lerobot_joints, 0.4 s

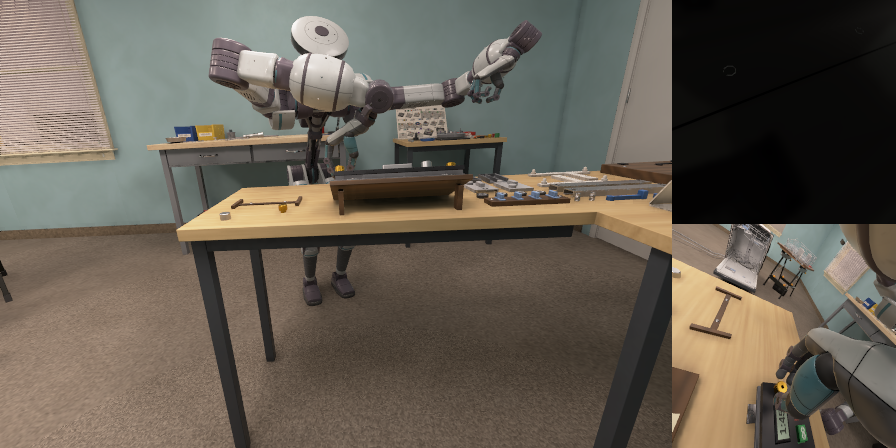R joints 138 25 -109 99 -65 110 26, 641 -89 822, -4 -1 -100, -69 -72 3, 22, tips 21 36 153, 34 79 154, 9 79 154. L joints 131 86 -75 93 131 -113 -87, 522 570 1018, -1 0 -100, 33 94 0, 4, tips 25 -41 134, 26 -75 135, 9 -54 93. Torso joints 270. Base. Camera 1579 -406 969, -91 28 -31, 31 95 -5
{"right_j1.pos": 137.6, "right_j2.pos": 25.0, "right_j3.pos": -108.5, "right_j4.pos": 99.0, "right_j5.pos": -64.6, "right_j6.pos": 109.8, "right_j7.pos": 25.5, "right_grip.pos": 18, "right_thumb_x.pos": 20.8, "right_thumb_y.pos": 36.4, "right_thumb_z.pos": 152.6, "right_index_x.pos": 33.6, "right_index_y.pos": 78.6, "right_index_z.pos": 154.2, "right_middle_x.pos": 8.7, "right_middle_y.pos": 78.8, "right_middle_z.pos": 154.1, "left_j1.pos": 130.9, "left_j2.pos": 86.5, "left_j3.pos": -74.5, "left_j4.pos": 93.3, "left_j5.pos": 131.1, "left_j6.pos": -113.2, "left_j7.pos": -86.9, "left_grip.pos": 3, "left_thumb_x.pos": 24.7, "left_thumb_y.pos": -40.7, "left_thumb_z.pos": 133.7, "left_index_x.pos": 26.5, "left_index_y.pos": -75.5, "left_index_z.pos": 135.4, "left_middle_x.pos": 8.7, "left_middle_y.pos": -53.9, "left_middle_z.pos": 92.6, "t1.pos": 270.0, "forward.pos": 0.0, "left.pos": 0.0, "turn_left.pos": 0.0}

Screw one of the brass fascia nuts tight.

{"right_j1.pos": 142.5, "right_j2.pos": 25.4, "right_j3.pos": -111.9, "right_j4.pos": 115.8, "right_j5.pos": -92.3, "right_j6.pos": 108.8, "right_j7.pos": -13.5, "right_grip.pos": 18, "right_thumb_x.pos": 20.9, "right_thumb_y.pos": 36.1, "right_thumb_z.pos": 152.8, "right_index_x.pos": 33.6, "right_index_y.pos": 78.8, "right_index_z.pos": 154.3, "right_middle_x.pos": 8.7, "right_middle_y.pos": 78.0, "right_middle_z.pos": 154.1, "left_j1.pos": 131.1, "left_j2.pos": 86.5, "left_j3.pos": -74.3, "left_j4.pos": 93.3, "left_j5.pos": 131.2, "left_j6.pos": -113.4, "left_j7.pos": -86.6, "left_grip.pos": 3, "left_thumb_x.pos": 24.6, "left_thumb_y.pos": -40.5, "left_thumb_z.pos": 133.7, "left_index_x.pos": 26.1, "left_index_y.pos": -75.5, "left_index_z.pos": 135.4, "left_middle_x.pos": 8.6, "left_middle_y.pos": -54.5, "left_middle_z.pos": 92.4, "t1.pos": 267.0, "forward.pos": -0.1, "left.pos": 0.1, "turn_left.pos": 0.0}
